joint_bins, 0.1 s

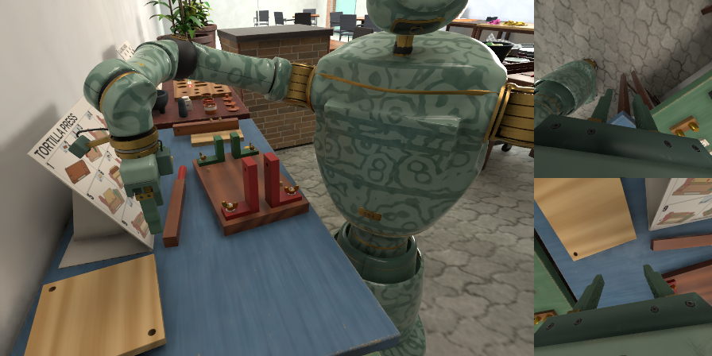R joints 128 40 -110 83 -106 108 45, 587 -259 163, -2 0 -100, -63 -77 1, 70. L joints 118 68 -91 122 141 -120 -1, 443 304 143, 0 0 -100, 99 -11 0, 36. Torso joints 202. Base. Camera 827 154 483, -70 -50 -51, -57 82 -3

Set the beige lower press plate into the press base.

119 115 127 100 130 125 115 162 128 128 128 128 128 128 128 83 128 128 128 128
